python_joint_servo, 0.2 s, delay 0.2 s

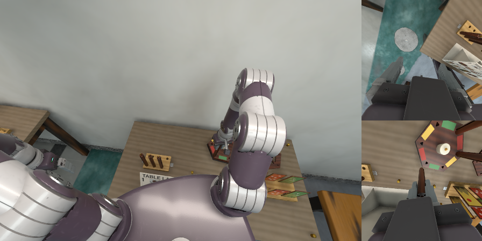R joints 23 36 41 103 -30 -1 9, 330 -302 213, 1 0 -100, -5 -100 0, 21. L joints 47 13 20 116 0 31 -47, 280 420 406, -1 -1 -100, 0 -100 1, 94. Torso joints 954. Base. Camera 12 -14 1018, 55 -12 -83, -21 -98 0
right.servo_j([0.408, 0.632, 0.713, 1.802, -0.518, -0.019, 0.155])
right.gripper.move(0.021)
left.servo_j([0.812, 0.235, 0.346, 2.029, -0.001, 0.541, -0.812])
left.gripper.move(0.094)
torso.move(0.954)
base.move(0.000, 0.000, 0.000)

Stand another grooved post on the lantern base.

right.servo_j([0.710, 0.899, 0.309, 1.923, -0.699, -0.001, -0.078])
right.gripper.move(0.000)
left.servo_j([0.812, 0.236, 0.346, 2.028, -0.003, 0.541, -0.810])
